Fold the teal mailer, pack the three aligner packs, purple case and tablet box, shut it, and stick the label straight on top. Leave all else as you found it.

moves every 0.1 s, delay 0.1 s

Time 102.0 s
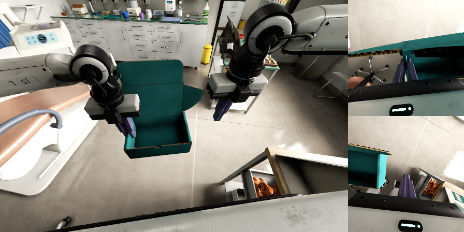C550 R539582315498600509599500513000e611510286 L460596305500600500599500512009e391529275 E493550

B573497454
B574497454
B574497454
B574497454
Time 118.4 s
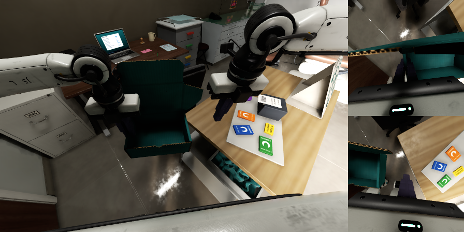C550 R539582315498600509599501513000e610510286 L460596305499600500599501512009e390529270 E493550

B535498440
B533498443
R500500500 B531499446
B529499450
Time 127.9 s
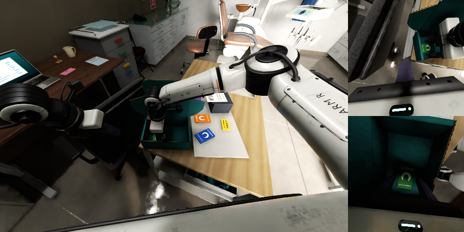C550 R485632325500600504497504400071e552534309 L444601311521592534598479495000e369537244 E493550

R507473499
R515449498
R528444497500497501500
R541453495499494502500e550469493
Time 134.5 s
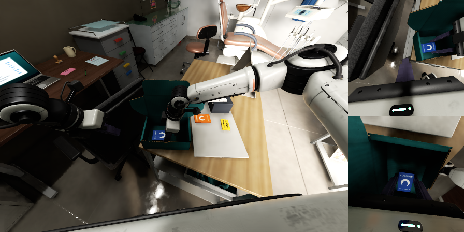C550 R490629324478597505497504400061e573533309 L444601311521592534598479495000e369537244 E493550

hold
R501496500
R508472499
R517448498499503500500
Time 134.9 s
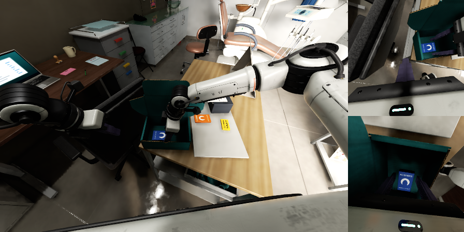C550 R491627324478597505497504400071e574532308 L444601311521592534598479495000e369537244 E493550

R533448496496515500500e537466486
R546463493493527500500
R553481493491536501500
R554494493490541501500
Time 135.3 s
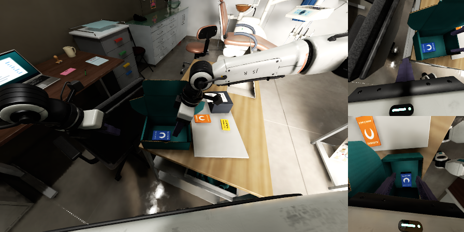C550 R506607322478597505470498405071e588520303 L444601311521592534598479495000e369537244 E493550

R554500492489543500500
R554501492489544500500
R554500492489544500500e541501467
R553500492489543501500e537503465
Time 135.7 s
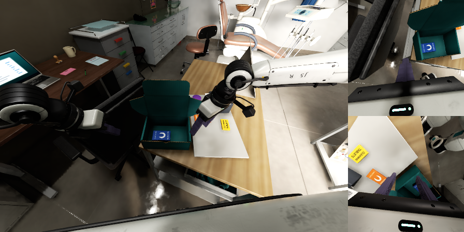C550 R530607319479598504418485444071e609520291 L444601311521592534598479495000e369537244 E493550

R547500496490543501500
R541501501490543500500
R530501510489543500500
R517500519489543500500
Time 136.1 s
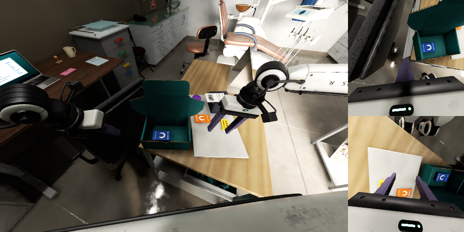C550 R548607318479598503402479500071e623523277 L444601311521592534598479495000e369537244 E493550

R502500529490543500500e486492516
R491500537490543500500
R483501544490543500500
R479504545490543500500
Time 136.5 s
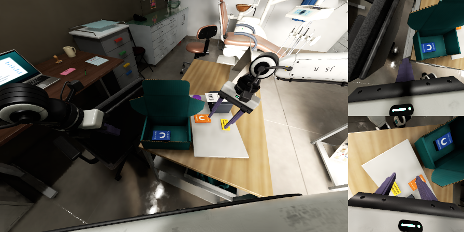C550 R550607330479598500424484563071e619521282 L444601311521592534598479495000e369537244 E493550

R479513542491542501500
R482523536492540501500
R488524525494532501500
R493518515496521500500
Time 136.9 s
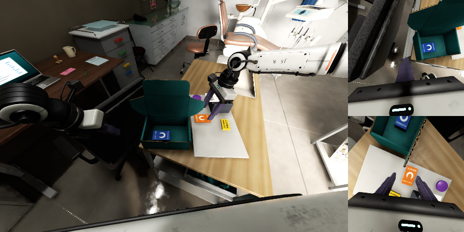C550 R542612348478598499477496597071e604523295 L444601311521592534598479495000e369537244 E493550

R497510507499510500500
R499504502500503500500
hold
hold
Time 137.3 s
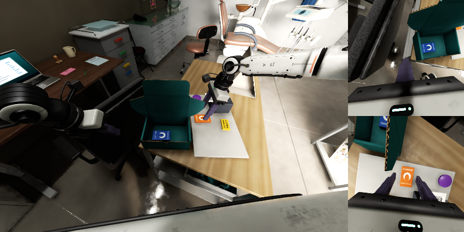C550 R540617352478597499497500600071e600525298 L444601311521592534598479495000e369537244 E493550

hold
R502513503
R504525505500501500500e495509504
R503528503
R501522502
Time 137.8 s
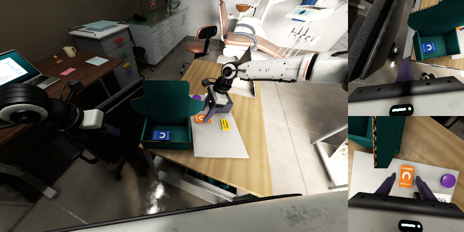C550 R541624353478597499498500600071e599528299 L444601311521592534598479495000e369537244 E493550

R501515500
R500508500
R500504500
hold
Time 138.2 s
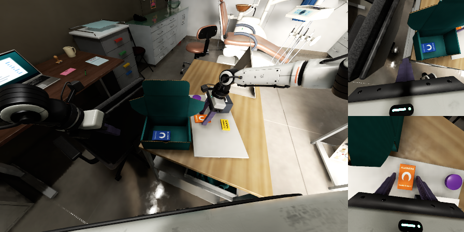C550 R541630353478597499498500600071e597531301 L444601311521592534598479495000e369537244 E493550

hold
hold
hold
R500500500
R500500500500500500477
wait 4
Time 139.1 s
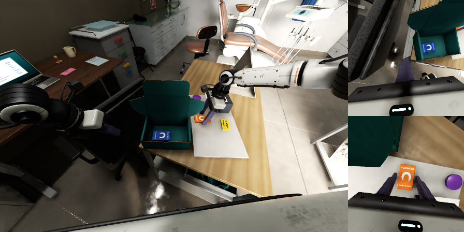C550 R541630353478598499498500600055e597531301 L444601311521592534598479495000e369537244 E493550

hold
R499497499500498500500
R493484496500486500500
R486471493500473500500
R482469491500464499500
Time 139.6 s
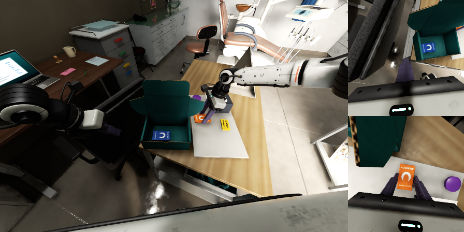C550 R541629353478598498494500600053e597530301 L444601311521592534598479495000e369537244 E493550

R481475490500459499500
R480479490500458499500
R480481490500458499500
R479482489500458499500
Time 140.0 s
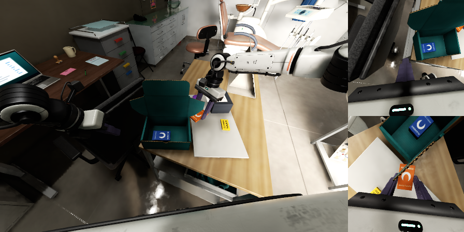C550 R532616348484598486435500576053e590527304 L444601311521592534598479495000e369537244 E493550

R479485488500458499500
R478488488500458499500
R477490487500458499500
R475494486500458499500e469495505
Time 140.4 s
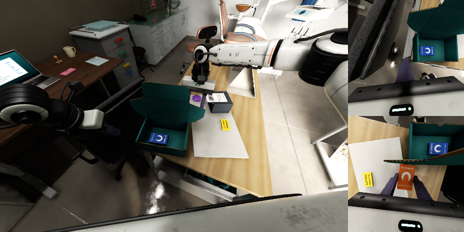C550 R522609343497598480403502522053e578526307 L444601311521592534598479495000e369537244 E493550

R474496486500458499500e470495503
R474498486499458499500e470498502
R473499486500458499500e471498501
R472500486500458500500
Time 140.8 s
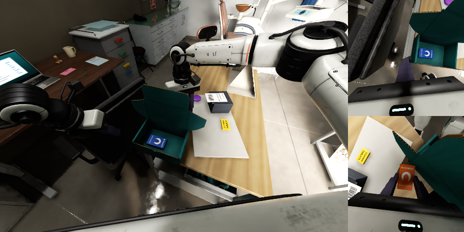C550 R511607337512598483409504459053e565524309 L444601311521592534598479495000e369537244 E493550

R472500487500458500500
R472501487500458499500
R471503487500458499500
R469514485500461499500
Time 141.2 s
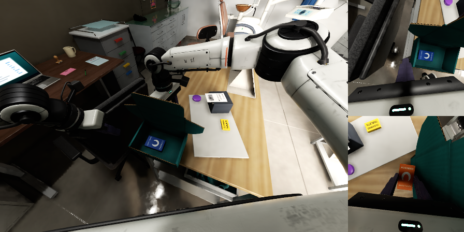C550 R499607331521598493452504413053e553524308 L444601311521592534598479495000e369537244 E493550

R468527485500468500500
R475537488500481500500
R485540493
R493530497
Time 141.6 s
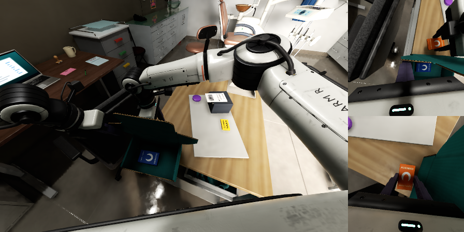C550 R487617325523597503497504400053e541530307 L444601311521592534598479495000e369537244 E493550

R498516500
R500506500
R501502500
hold
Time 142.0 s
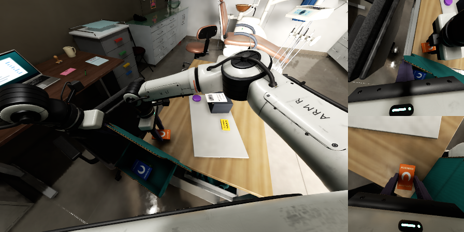C550 R485626324523597504497504400053e538535306 L444601311521592534598479495000e369537244 E493550

hold
hold
hold
R515491497
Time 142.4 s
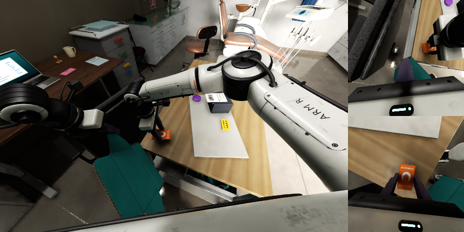C550 R485626325523597504497504400053e538535306 L444601312521592534598479495000e369537244 E493550

R532484495
R546487493
R554495491e551482504
R558499490
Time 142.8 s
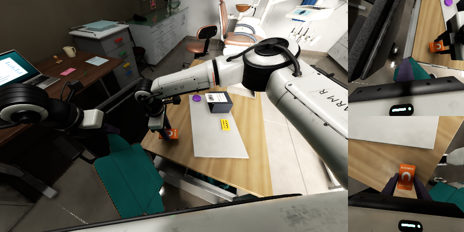C550 R497622323522597505497505400053e551529309 L444601312521592534598479495000e369537244 E493550

R559500490
R559500490
R559500490
R559500490
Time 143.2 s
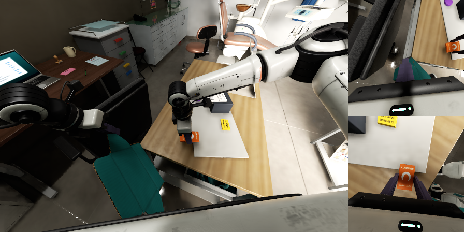C550 R522622319522598504497505400053e575524308 L444601312521592534598479495000e369537244 E493550

R558500490
R558501490e550495476
R554503490
R537512493e532510482
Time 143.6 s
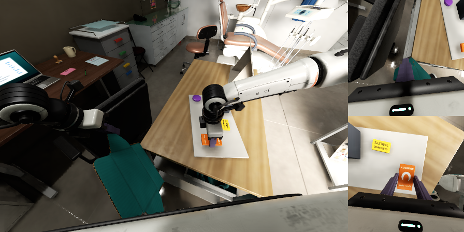C550 R547622315522597504497505400053e598522299 L444601312521592534598479495000e369537244 E493550

R519520496e515520493
R508519499e505517499
R502513500e500510501
R500507500e499504501 Le501496500
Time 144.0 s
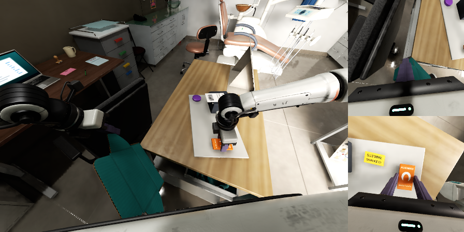C550 R558628313523597503497504400053e607528294 L444601312521592534598479495000e369537244 E493550

Re499499501
hold
hold
hold
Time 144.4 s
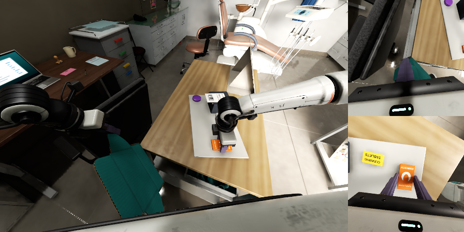C550 R558630313523597504497504400053e607529295 L444602312521592534598479495000e369536244 E493550

hold
R500500500500500500518
hold
hold
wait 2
